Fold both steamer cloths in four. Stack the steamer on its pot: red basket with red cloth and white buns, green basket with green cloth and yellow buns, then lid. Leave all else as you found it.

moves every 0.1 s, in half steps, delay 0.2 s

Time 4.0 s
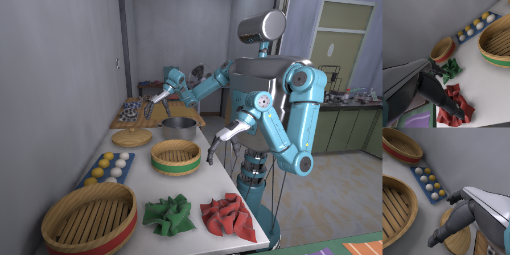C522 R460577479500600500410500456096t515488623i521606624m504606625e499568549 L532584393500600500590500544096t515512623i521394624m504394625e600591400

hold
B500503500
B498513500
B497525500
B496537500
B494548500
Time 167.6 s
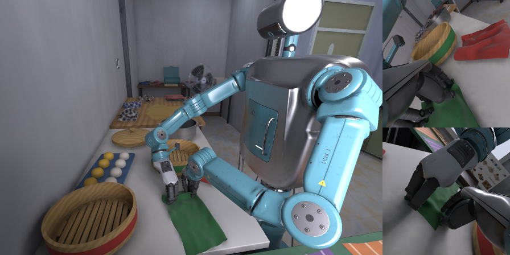C522 R486623384501600497543496410011t515536624i521561626m504563625e506558465 L504623392499600501542501409016t515470624i521440626m504438625e562576318

Rt499504501i500494500m500494500 Lt500496500i500505500m500504500
Rt499504500i500494500m500495500 Lt500495500i500506499m500504500
Rt500506500i500494500m500494500 Lt500494500i500507499m500504500
Rt500507500i500493499m500494500 Lt500494500i500506499m500504500
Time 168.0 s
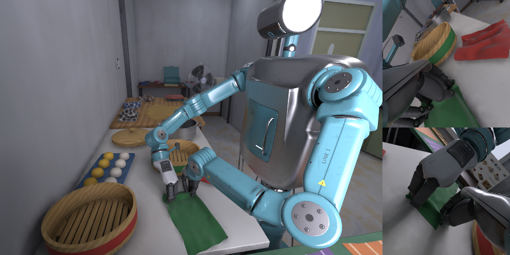C522 R486622384501600497543497410002t515539625i521556626m504556626e506558465 L504622392499600501542501409009t515467625i521445626m504442625e562576318

Rt500505499i500492498m500494499 Lt500494500i500506499m500505500
Rt500502498i499496498m500494499 Lt500492499m500505500
Rt501517495i498487496m500494498 Lt501497499m500506500
Rt502528490i497482492m501493496 Li499502499m500506499
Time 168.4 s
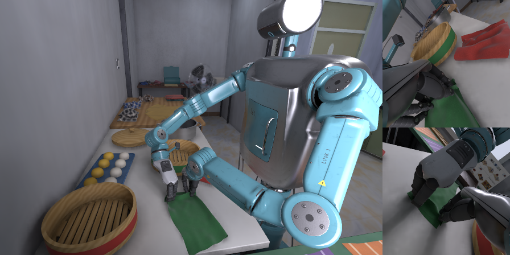C522 R486622384501600497543496410000t515540626i522552626m504550626e506557465 L504622392499600501542501409001t515464626i522450626m504446626e562576318

Rt504536486i497478490m501491495 Lt501489497i499506498m500503498
Lt502477492i498512495m501505496
Rt504532486 Lt504468487i498518492m501508495
Lt505468486i498520490m501509495
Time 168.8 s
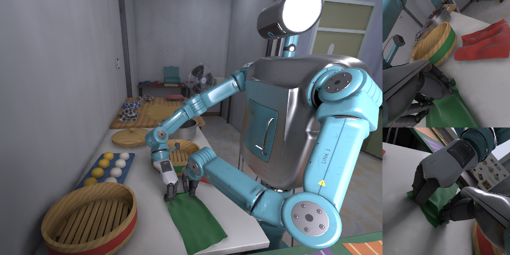C522 R486622384501600497543496410000t514544625i522549625m504548625e506558465 L504622392499600501542501409000t514464625i521450626m504449626e562576318

hold
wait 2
R498496499 L503496499
R498486499 L503486497
R499474497498500499500 L503474497502500501500
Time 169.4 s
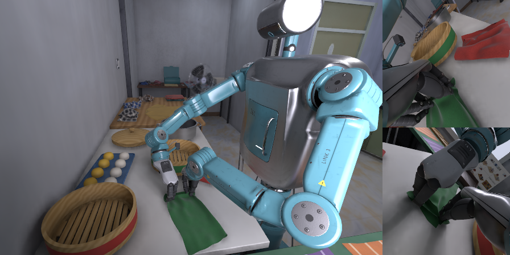C522 R486622384501600497543496410000t514544625i522549625m504547625e506558465 L504622392499600501542501409000t513462625i521450626m505448625e562576318

R500466496 L502468496
R502464494 L502466496502500501500
R502466494498500499500 L502466496504500502500
R500470496 L504470495
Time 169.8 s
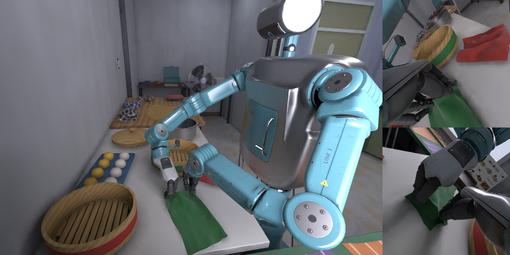C522 R486618383502600496543496410000t514544625i522549625m504548625e505556466 L504618391499600501542502409000t513462625i521450626m505448626e562574316

R499476497 L502476496
R501486498
L502496501
hold
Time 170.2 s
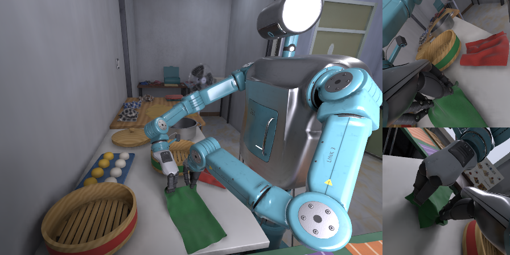C522 R487612382502600495543495410000t514544625i522549625m504548625e504554467 L504612391498600503542503409000t513462625i521450626m505448626e561572314

hold
hold
hold
R500506500 L502500501497500507500
R503510503 L504502502494500515500
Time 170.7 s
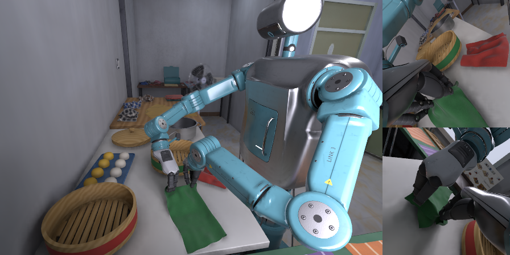C522 R487611382502600495543495410000t514544625i522549625m504548625e504554467 L505611391498600503542503409000t513462625i521450626m505448626e561572314

R505514504502500501500 L506502502490500522500
R507516505 L506504502489500526500
R506516502502500501500 L504502502489500526500e512506497
R506514502 L504502502489500519500
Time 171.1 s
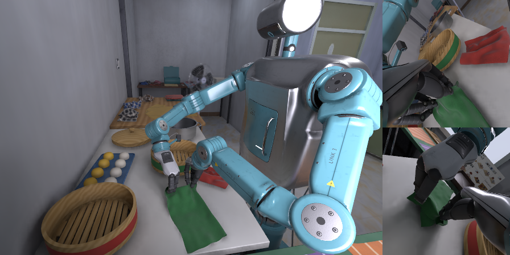C522 R487613383502600496543495410000t514544625i522549625m504548625e504555468 L505612391487599498542504409000t513461625i521450626m505448625e563573314

L502500501495498511500
L502500501498500504500
hold
R500502500
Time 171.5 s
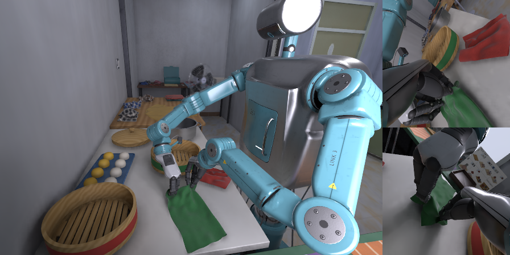C522 R488616383502600496543496410000t514544625i522549625m504548625e505556468 L505612391475597493542504409000t513461625i521450626m505448625e565574313

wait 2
Rt504529487
Rt503514495i498492496m500501499
Rt501489501i500512501m500517501
Rt502473500i499528500m499531502
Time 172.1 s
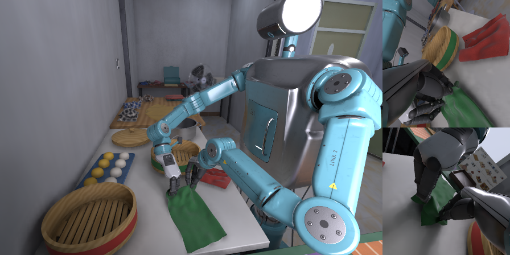C522 R488616383502600496543496410000t514544625i522549625m504548625e505556468 L505612391475597492541504409000t513461625i521450626m505448625e565574313

Ri501527500m500525502
Ri499518499m500512499
Rt500489498i499508499m500506498
Rt500494499i499504500m500504499
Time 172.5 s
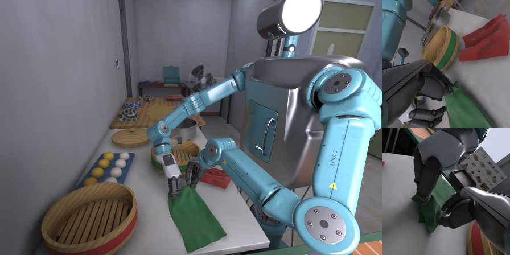C522 R488616383502600496543496410032t515525626i522571626m504573627e505556468 L505612391475597492541504409000t513461625i521449626m505449625e565574313

hold
hold
hold
R501496503
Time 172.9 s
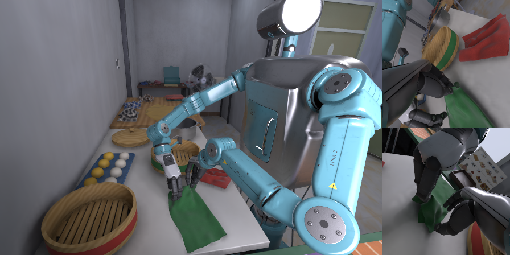C522 R488616383502600496543496410050t515514624i521579625m504579625e505556468 L505612391475597492541504409000t513461625i521449626m505449625e565574313

R503492503
hold
hold
hold
R507502503494508498500 L500500500498500506500
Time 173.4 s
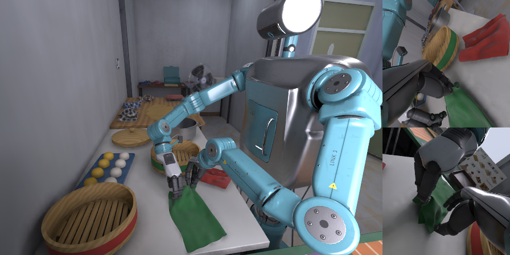C522 R489615384502600496543496410050t515514624i521579625m504579625e504556469 L505612391475597492541504409000t513461625i521449626m505449625e565574313

R515502506487514494500e504512541 L502500501495500511500
R521504511479520493500 L504500502493500517500
R523506512477522492500 L506500502492500518500
R523506512477520492500 L504502502491498516500
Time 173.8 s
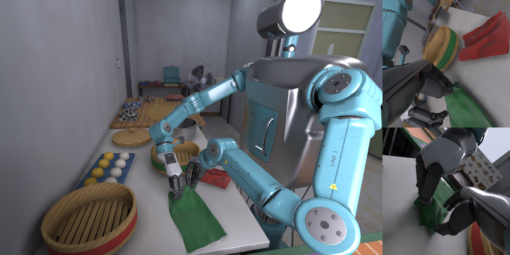C522 R490615384503600492539492408050t515514624i521579625m504579625e505557473 L505612391472595491541504409000t513461625i521449626m505449625e566575313

R518504510481518494500 L504502502493500512500
R510502507489510495500 L502502501497500507500
hold
R501500498
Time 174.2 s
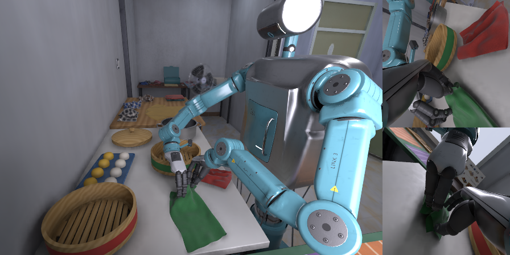C522 R495616386505597477524476406050t515514624i521579625m504579625e509563484 L505612391461591486541503409000t513461625i521449626m505449625e569577314

R498500499500500500500
R500500500
hold
hold
hold
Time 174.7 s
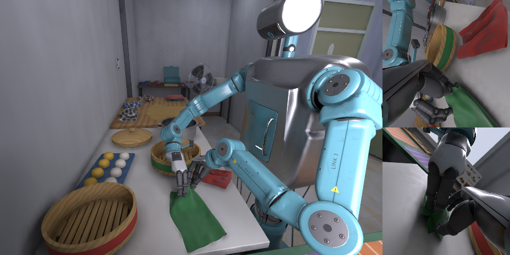C522 R495616386506597475523474406050t515514624i521579625m504579625e509564485 L505612391460591485541503409000t513461625i521449626m505449625e569577314

R498500499504498502500 L499506502
R494500498507496503500 L499512502
R493500497510494502500 L499518502
R493498497510492502500 L500522500
R494498498510492502500 L499520502
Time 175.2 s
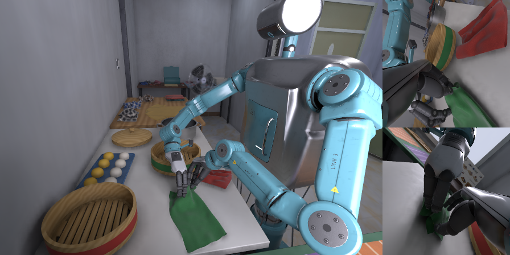C522 R495616386505597478525477406050t515514624i521579625m504579625e509563484 L505613391460591486541504409000t513461625i521449626m505449625e570577314

R494498498509494504500 L499516502
R496500498
hold
hold
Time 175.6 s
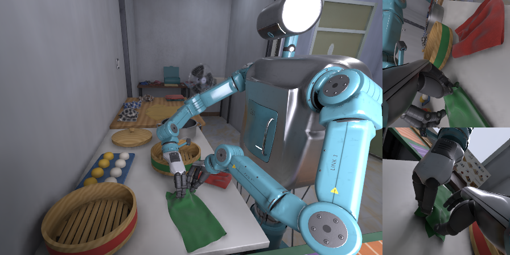C522 R493616386504599485530484406050t515514624i521579625m504579625e507560480 L505617391460591485541503409000t513461625i521449626m505449625e571579315

R500506500
R500514500
R501520498
R500522500
R500522500
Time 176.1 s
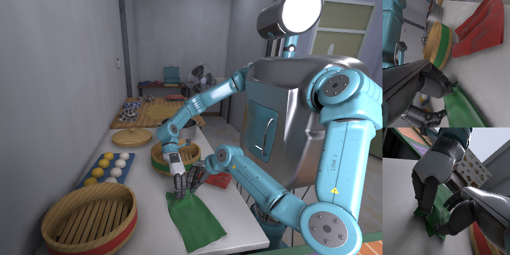C522 R493617386504599485530484406050t515514624i521579625m504579625e507561480 L505617391460591485541503409000t513461625i521449626m505449625e571579315

R500518500
R500510500
hold
hold
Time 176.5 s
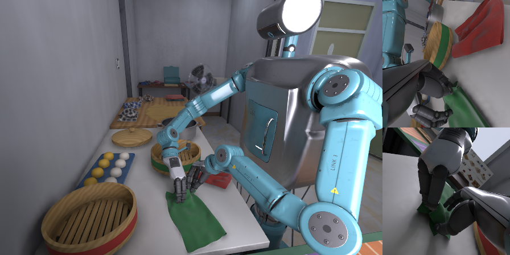C522 R493621386504599485530484406050t515514624i521579625m504579625e508563479 L505617391460591485541503409000t513461625i521449626m505449625e571579315

hold
Rt499500500
R501502498t500506500i500495500m500495500
R502504496504500500500
R502504494506500501500i500495500m500495500
R503504493t500504500i500495500m500495500
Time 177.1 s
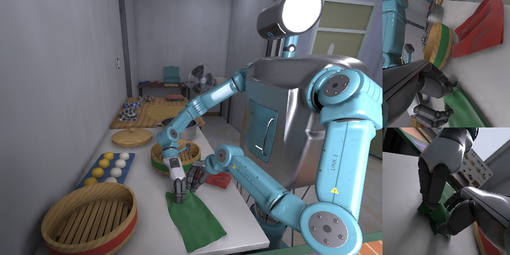C522 R493622385504599485529485406045t515516624i521577625m504577626e508563478 L505617391460591485541503409000t513461625i521449626m505449625e571579315

R503504493502500501500t500504500i500495500m500495500
R502504494502500501500i500495500m500495500
R502504494502500501500t500504500i500495500m500495500
R502504494502500501500t500504500i500495500m500495500
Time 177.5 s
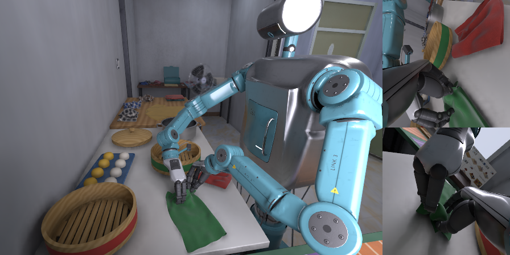C522 R494622384504599488530488405034t515522624i521571625m504570626e508562476 L505617391460591485541503409000t513461625i521449626m505449625e571579315

R502504494502500501500t500504500i500495500m500494500
R501504494502500501500t500504500i500495500m500494500
R501504494502500501500t500504500i500495500m500494500
R502504494502500501500t500504500i500495500m500494500
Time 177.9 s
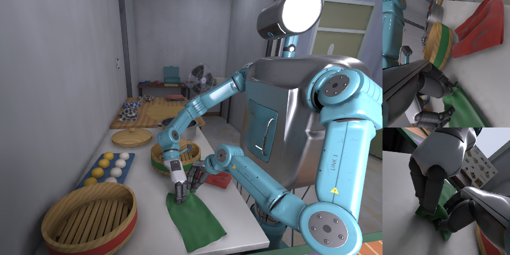C522 R494622383503599490530490405023t515526624i521565625m504564626e507562475 L505617391460591485541503409000t513461625i521449626m505449625e571579315

R503504493502500501500t500504500i500495500m500494500
R503504493502500501500t500504500i500495500m500494500
R502504494502500501500t500504500i500494500m500494500
R502504494503500499500t500504500i500494500m500494500
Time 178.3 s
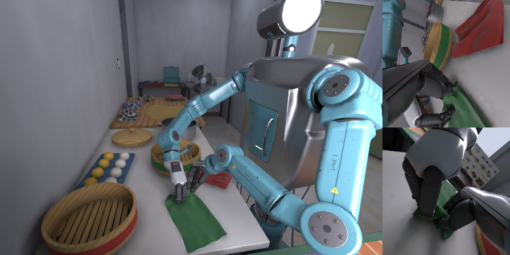C522 R494622382502600492530491405012t515530624i521559626m504557626e507561473 L505617391460591485541503409000t513461625i521449626m505449625e571579315

R502504494503500499500t500504500i500494499m500494499
R502504494504500502500t500505500i500494499m500494499
R502504496t500505500i500494499
hold
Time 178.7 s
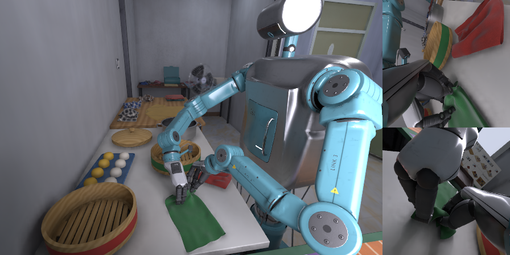C522 R495622380502600493530493405003t515533625i521553625m504550626e507561471 L505617391460591485541503409000t513461625i521449626m505449625e571579315

Rt500508498
Rt501519494i499490496m501493497
Rt503528488i498484492m501489494
Rt503530487i498482491m502488494
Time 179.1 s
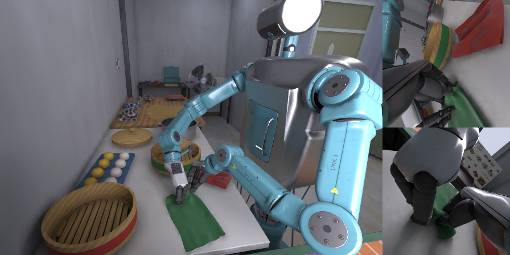C522 R495622380501600494530494405000t515534625i521550626m504549626e507561471 L505617391460591485541503409000t513461625i521449626m505449625e571579315

Rm502489494
hold
hold
R497490501499500497500 L502486496500502500500
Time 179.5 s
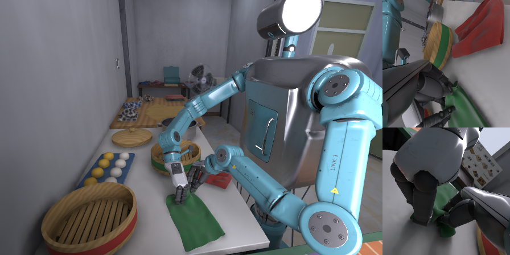C522 R495622380502600494530494405000t515537624i521550625m502547626e507561471 L505617391460591485541503409000t513461625i521449626m505449625e571579315

R497476501e490484502 L501472492502504501500
R496466498499500497500 L501464487503504499500
R496462498497500497500 L503462488503504499500
R497458501 L502460490504506500500
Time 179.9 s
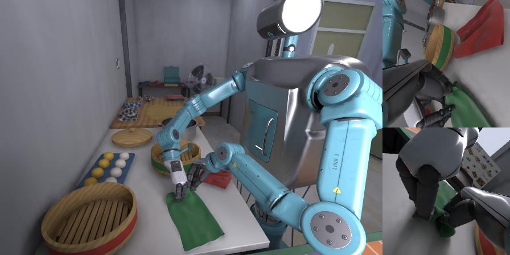C522 R495619380503600494530493405000t515537624i521550625m503548626e506559471 L505614390460591487539504408000t513461625i521449626m505449625e570577314

R495454502497500497500 L501454492504506500500
R497452501497500497500 L501450492505506498500
R497450501495500496500 L501446492507508499500
R497442503493500495500 L501444494507510499500
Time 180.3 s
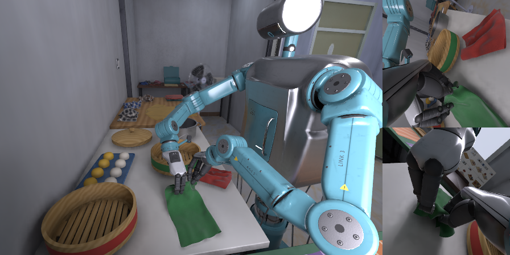C522 R494610380505600492530491405000t515537624i521550625m503548626e504556473 L506605388460591491536507407000t513461625i521449626m505449625e569573309

R498438506493500495500 L500440496509510500500
R496436509493502495500 L500434500509512500500
R497434512492504494500e488474528 L500430500511512500500
R495432515492506494500 L501428503513514499500
